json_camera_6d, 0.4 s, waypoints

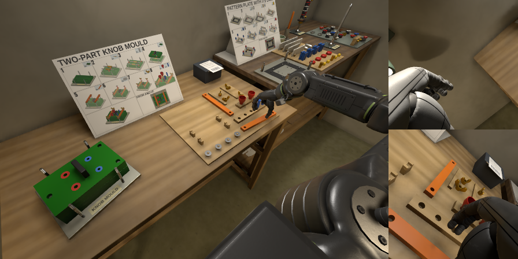R 269 -71 730, 0 70 71, -56 -59 58, 46, tips 12 10 105, 20 69 105, 5 69 105, -8 34 56, -18 33 50. L -532 107 167, 0 70 72, 62 56 -55, 81, tips 13 10 103, 18 -89 104, 3 -90 105, -11 -90 102, -24 -88 86. Base. Head -38 46. Camera 539, 0 -70 -72
{"right": {"position": [0.269, -0.071, 0.730], "rotation": [-0.831, 0.398, -0.389, -0.557, -0.591, 0.584], "gripper": 0.046, "thumb": [0.012, 0.010, 0.105], "index": [0.020, 0.069, 0.105], "middle": [0.005, 0.069, 0.105], "ring": [-0.008, 0.034, 0.056], "little": [-0.018, 0.033, 0.050]}, "left": {"position": [-0.532, 0.107, 0.167], "rotation": [0.784, -0.445, 0.433, 0.621, 0.561, -0.548], "gripper": 0.081, "thumb": [0.013, 0.010, 0.103], "index": [0.018, -0.089, 0.104], "middle": [0.003, -0.090, 0.105], "ring": [-0.011, -0.090, 0.102], "little": [-0.024, -0.088, 0.086]}, "base": [0.000, 0.000, 0.000], "head": [-0.669, 0.797]}

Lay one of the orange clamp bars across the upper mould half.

{"right": {"position": [0.274, -0.066, 0.739], "rotation": [-0.838, 0.395, -0.376, -0.545, -0.598, 0.588], "gripper": 0.047, "thumb": [0.012, 0.010, 0.104], "index": [0.020, 0.069, 0.105], "middle": [0.005, 0.069, 0.105], "ring": [-0.008, 0.034, 0.056], "little": [-0.018, 0.033, 0.050]}, "left": {"position": [-0.532, 0.107, 0.167], "rotation": [0.784, -0.445, 0.433, 0.621, 0.560, -0.549], "gripper": 0.081, "thumb": [0.013, 0.010, 0.103], "index": [0.018, -0.089, 0.104], "middle": [0.003, -0.090, 0.105], "ring": [-0.011, -0.090, 0.102], "little": [-0.024, -0.088, 0.086]}, "base": [0.000, 0.000, 0.000], "head": [-0.668, 0.797]}
